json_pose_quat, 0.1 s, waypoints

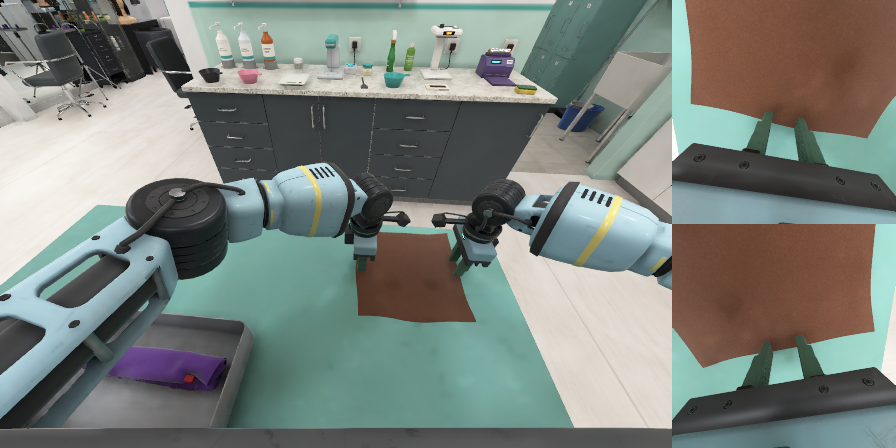R 526 -304 843, 1 1 -100, 100 -8 1, 34. L 540 -66 843, -1 -1 -100, -100 8 0, 32. Base. Head 0 46. Camera 179 0 1348, 70 0 -72, 0 -100 0
{"right": {"position": [0.526, -0.304, 0.843], "rotation": [0.001, 0.736, 0.677, 0.009], "gripper": 0.034}, "left": {"position": [0.540, -0.066, 0.843], "rotation": [0.004, 0.679, -0.734, 0.000], "gripper": 0.032}, "base": [0.000, 0.000, 0.000], "head": [-0.001, 0.801]}

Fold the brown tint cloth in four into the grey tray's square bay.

{"right": {"position": [0.525, -0.305, 0.839]}, "left": {"position": [0.540, -0.068, 0.837], "rotation": [0.003, 0.682, -0.731, 0.000]}, "head": [-0.006, 0.800]}
